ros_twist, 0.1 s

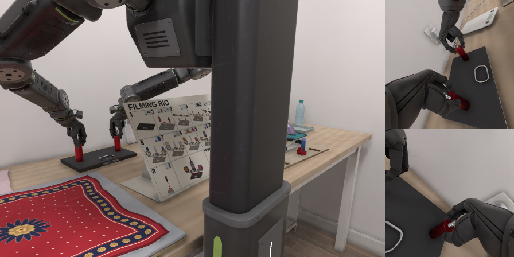R 595 -107 82, 0 1 -100, 100 -3 0, 19, tips 8 23 104, 20 55 105, 5 56 106, -9 36 47, -18 35 43. L 587 61 83, -1 0 -100, -62 79 0, 16, tips 19 -26 104, 21 -54 104, 3 -55 105, -8 -36 47, -18 -35 43. Base. Camera -361 460 356, 66 -72 -22, -74 -67 1

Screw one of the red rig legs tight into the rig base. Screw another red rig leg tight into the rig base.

right_twist: {linear: {x: 0.000, y: 0.000, z: 0.000}, angular: {x: 0.00, y: 0.00, z: 0.00}}
right_gripper: {position: 0.021}
right_thumb: {thumb_x: 0.000, thumb_y: 0.000, thumb_z: 0.000}
right_index: {index_x: -0.008, index_y: 0.012, index_z: 0.001}
right_middle: {middle_x: -0.008, middle_y: 0.013, middle_z: 0.003}
right_ring: {ring_x: 0.000, ring_y: 0.000, ring_z: 0.000}
right_little: {little_x: 0.000, little_y: 0.000, little_z: 0.000}
left_twist: {linear: {x: 0.000, y: 0.000, z: 0.000}, angular: {x: 0.00, y: 0.00, z: 0.00}}
left_gripper: {position: 0.017}
left_thumb: {thumb_x: 0.000, thumb_y: 0.000, thumb_z: 0.000}
left_index: {index_x: 0.000, index_y: 0.000, index_z: 0.000}
left_middle: {middle_x: -0.010, middle_y: -0.011, middle_z: 0.000}
left_ring: {ring_x: 0.000, ring_y: 0.000, ring_z: 0.000}
left_little: {little_x: 0.000, little_y: 0.000, little_z: 0.000}
cmd_vel: {linear: {x: 0.000, y: 0.000}, angular: {z: 0.00}}
